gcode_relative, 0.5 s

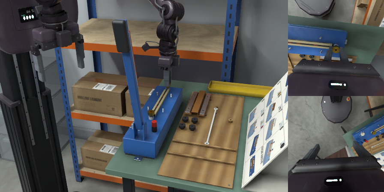R 267 -33 325, 0 0 -100, 0 100 0, 110. L 201 460 97, 0 0 -100, -49 87 0, 22. Base. Camera 1037 -448 676, -65 60 -46, 69 72 -3

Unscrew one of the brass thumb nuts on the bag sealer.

T2 G91 G1 X0.2 Y-0.2 Z0.1 A0.1 B0.2 C23.5 S37.3
